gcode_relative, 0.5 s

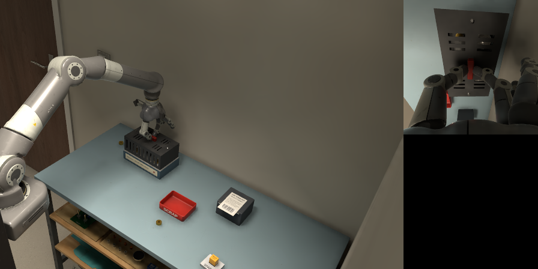R 735 -184 163, 3 -1 -100, 97 -26 3, 7, tips 0 -17 175, 30 112 167, 0 14 177, -30 112 167. Base. Camera -629 -861 1272, 77 25 -58, 37 -93 9

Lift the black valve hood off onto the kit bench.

G91 G1 X-0.6 Y0.3 Z84.8 A0.0 B0.0 C0.0 S0.0
M100 (index) 0.0 -10.3 6.0
M100 (ring) 0.0 -10.3 6.0
